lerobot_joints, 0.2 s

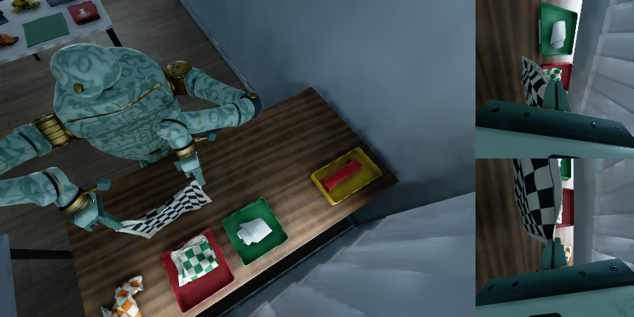R joints 139 48 -104 121 -109 82 -52, 501 -152 345, 48 21 -85, 84 16 51, 2. L joints 105 33 -64 118 129 -140 32, 500 125 343, 49 -1 -87, 86 -17 49, 2. Torso joints 256. Base. Camera 757 117 1005, -37 21 -91, 50 87 0
{"right_j1.pos": 138.7, "right_j2.pos": 48.4, "right_j3.pos": -104.0, "right_j4.pos": 120.9, "right_j5.pos": -108.9, "right_j6.pos": 81.7, "right_j7.pos": -52.3, "right_grip.pos": 2, "left_j1.pos": 105.4, "left_j2.pos": 32.8, "left_j3.pos": -64.5, "left_j4.pos": 117.7, "left_j5.pos": 129.3, "left_j6.pos": -139.7, "left_j7.pos": 31.7, "left_grip.pos": 2, "t1.pos": 255.7, "forward.pos": 0.0, "left.pos": 0.0, "turn_left.pos": 0.0}

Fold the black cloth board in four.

{"right_j1.pos": 137.1, "right_j2.pos": 48.8, "right_j3.pos": -104.7, "right_j4.pos": 118.8, "right_j5.pos": -109.3, "right_j6.pos": 80.4, "right_j7.pos": -54.3, "right_grip.pos": 3, "left_j1.pos": 103.2, "left_j2.pos": 31.6, "left_j3.pos": -63.8, "left_j4.pos": 115.4, "left_j5.pos": 126.5, "left_j6.pos": -139.6, "left_j7.pos": 29.4, "left_grip.pos": 3, "t1.pos": 255.7, "forward.pos": 0.0, "left.pos": 0.1, "turn_left.pos": 0.0}
